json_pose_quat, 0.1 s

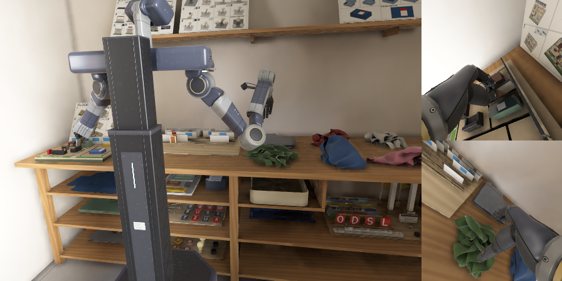R 352 -461 223, 0 0 -100, 100 0 0, 96, tips 15 -12 123, 21 106 124, 4 106 125, -13 107 122, -28 104 102. L 463 671 76, 0 24 -97, 6 -97 -24, 1, tips 16 -38 124, 24 -54 126, 7 -54 125, -11 -43 56, -22 -42 51. Base. Camera -1003 -441 477, 95 17 -26, 17 -98 -3
{"right": {"position": [0.352, -0.461, 0.223], "rotation": [0.001, -0.707, -0.707, 0.001], "gripper": 0.096, "thumb": [0.015, -0.012, 0.123], "index": [0.021, 0.106, 0.124], "middle": [0.004, 0.106, 0.125], "ring": [-0.013, 0.107, 0.122], "little": [-0.028, 0.104, 0.102]}, "left": {"position": [0.463, 0.671, 0.076], "rotation": [0.121, -0.992, -0.028, -0.005], "gripper": 0.001, "thumb": [0.016, -0.038, 0.124], "index": [0.024, -0.054, 0.126], "middle": [0.007, -0.054, 0.125], "ring": [-0.011, -0.043, 0.056], "little": [-0.022, -0.042, 0.051]}, "base": [0.000, 0.000, 0.000]}

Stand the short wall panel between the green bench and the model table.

{"right": {"position": [0.352, -0.462, 0.223]}, "left": {"position": [0.463, 0.671, 0.071], "rotation": [0.122, -0.992, -0.028, -0.006], "gripper": 0.000, "thumb": [0.019, -0.058, 0.116], "index": [0.021, -0.044, 0.122], "middle": [0.006, -0.045, 0.121], "little": [-0.021, -0.041, 0.051]}}
